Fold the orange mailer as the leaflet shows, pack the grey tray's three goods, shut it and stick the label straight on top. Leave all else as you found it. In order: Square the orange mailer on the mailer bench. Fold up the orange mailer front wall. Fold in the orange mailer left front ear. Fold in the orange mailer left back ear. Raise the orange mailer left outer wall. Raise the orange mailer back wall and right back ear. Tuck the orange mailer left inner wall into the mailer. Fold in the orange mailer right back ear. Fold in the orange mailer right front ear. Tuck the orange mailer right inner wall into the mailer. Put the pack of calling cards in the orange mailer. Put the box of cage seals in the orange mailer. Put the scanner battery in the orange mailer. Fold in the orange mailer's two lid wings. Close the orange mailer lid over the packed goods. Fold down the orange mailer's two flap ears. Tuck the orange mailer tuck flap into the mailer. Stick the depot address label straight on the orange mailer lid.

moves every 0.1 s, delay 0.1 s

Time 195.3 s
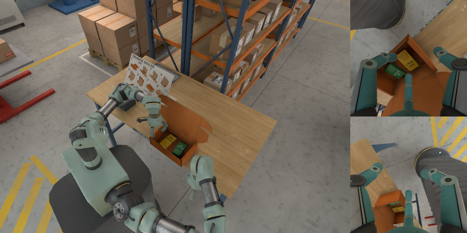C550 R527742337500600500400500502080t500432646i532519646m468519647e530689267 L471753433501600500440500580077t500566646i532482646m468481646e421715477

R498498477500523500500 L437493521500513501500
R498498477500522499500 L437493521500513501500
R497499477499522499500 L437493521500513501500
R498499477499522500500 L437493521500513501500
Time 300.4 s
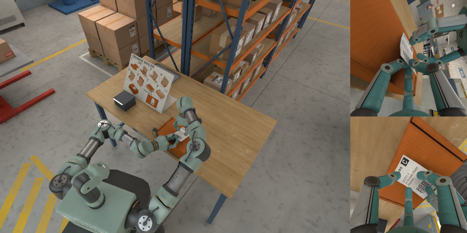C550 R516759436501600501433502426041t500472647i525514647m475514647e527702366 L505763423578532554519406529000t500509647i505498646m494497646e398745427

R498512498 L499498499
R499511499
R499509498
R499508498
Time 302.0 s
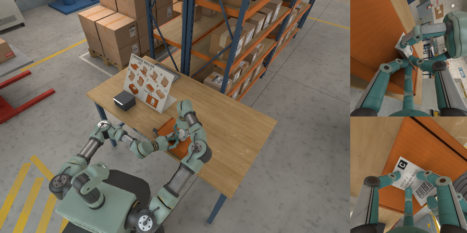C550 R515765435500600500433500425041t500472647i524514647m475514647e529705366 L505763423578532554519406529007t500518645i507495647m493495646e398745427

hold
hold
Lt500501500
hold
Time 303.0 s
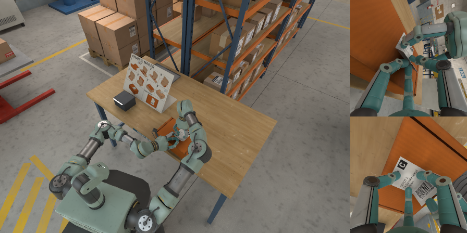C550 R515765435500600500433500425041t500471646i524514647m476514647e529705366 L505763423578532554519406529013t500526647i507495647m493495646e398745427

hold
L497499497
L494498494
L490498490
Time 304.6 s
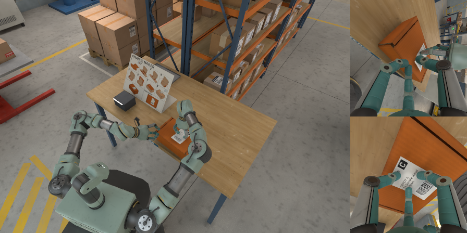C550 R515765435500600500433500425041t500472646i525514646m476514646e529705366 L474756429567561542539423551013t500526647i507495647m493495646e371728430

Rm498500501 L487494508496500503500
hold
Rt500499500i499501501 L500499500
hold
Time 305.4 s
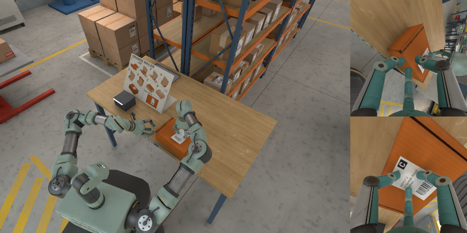C550 R515765435502600502433503425041t500471646i525513647m476513647e530705366 L467753434563568537543429556030t500526647i518489647m481489647e363725429

R490502488i500503501 Lt500525500i525486500m476486500
R489503486m498503501 Lt500519500i519489500m482489500
R489503486i501505501m498504501 Lt500511499
R488503486i502505501 Li505497499m495497499
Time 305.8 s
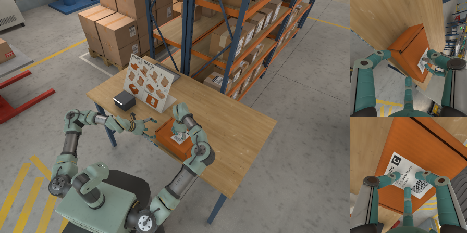C550 R512765432505600505433507426039t500471646i523512646m476511646e532704362 L467753434563568537543429556090t500554647i546474647m455474647e363725430

R489502486i502506501m498505501
R489502486i503506501m497506501
R490502487i504505501
R492503490m497505502
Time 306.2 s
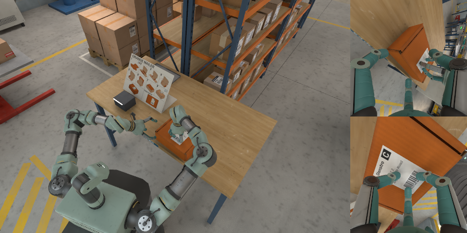C550 R509765428504600506434507426039t500471646i522514646m476513646e534703360 L467753434563568537543429556096t500556646i549472647m452472646e363725430

Ri504504502
Rm498505502
Ri504504502
R500503498
hold
Ri504503502
R500502498t500496500i509506502m493507502
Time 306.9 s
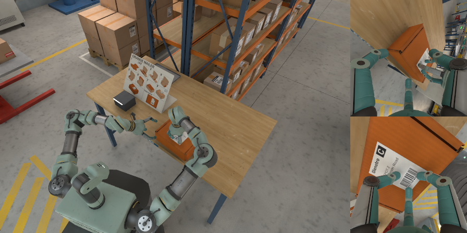C550 R507765426504600506433507426041t500471646i524515646m476514646e535702359 L467753434563568537543429556096t500556646i549472647m452472646e363725430

R500496498t500487500i518511501m484512501
R501487496501500499500t500480500i528516500m473518499
R507472486505500496500t500478500i532518497m468520497e503481483
R515460474508500493500i514507498m485507498
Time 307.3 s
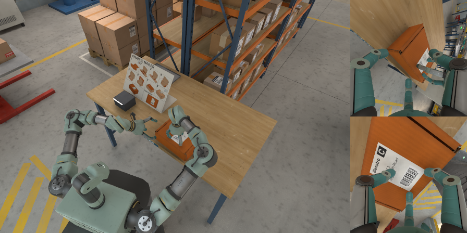C550 R507762425505600506434508426083t500455647i544527647m457528647e534702359 L467754434563568537543429556096t500556646i549472647m452472646e363725429

R523457464508500492500i501499500m499498500
R527462459506500494500i494496501
R531470456i495497501
R533475454501500499500i497498500m502498500
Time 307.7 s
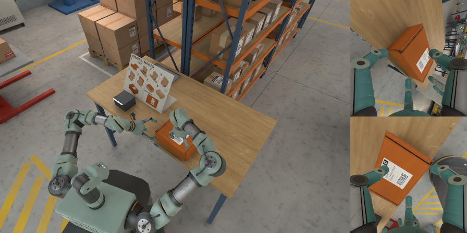C550 R515748413513598515435520427099t500444647i551529647m450530647e540692344 L467753433563568537543429556096t500556646i549472647m452472646e363725429

R534478452
R531479454m501499500
R521486468
hold
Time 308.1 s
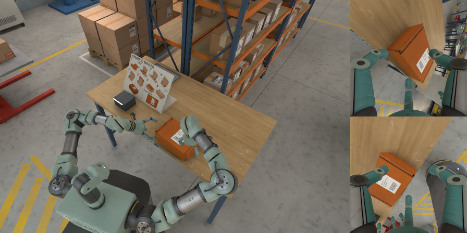C550 R528740396513598516435521427097t500444647i549528646m451528646e548691324 L467753434563568537543429556096t500556646i549472647m452472646e363725429

R501498497
hold
hold
hold
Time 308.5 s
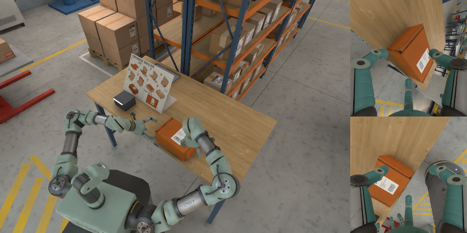C550 R529740394513598515435520427097t500444647i549528646m451528647e549692321 L467754434563568537543429556096t500556646i549472647m452472646e363725430

hold
R498498499
hold
R498498500
hold
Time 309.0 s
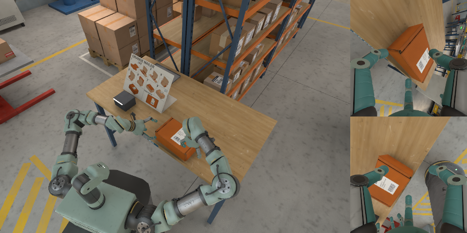C550 R529740394514598515435520427097t500444647i549528646m451528647e549691321 L467753434563568537543429556096t500556646i549472647m452472646e363725430

hold
R499498499
hold
hold
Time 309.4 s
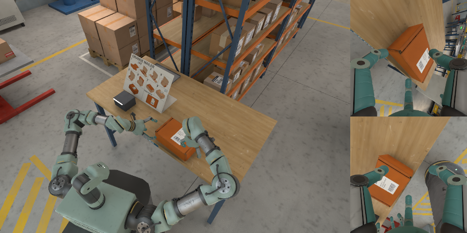C550 R529740394513598515435520427097t500444647i549528646m451528647e548691321 L467753434563568537543429556096t500556646i549472647m452472646e363725430

hold
hold
hold
hold
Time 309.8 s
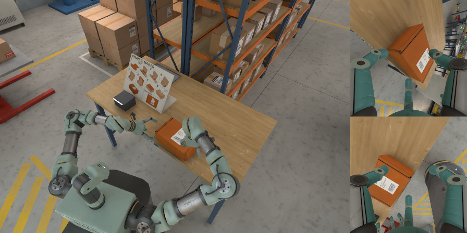C550 R529739394514598515435520427097t500444647i549528646m451528647e548691321 L467753434563568537543429556096t500556646i549472647m452472646e363725430

done
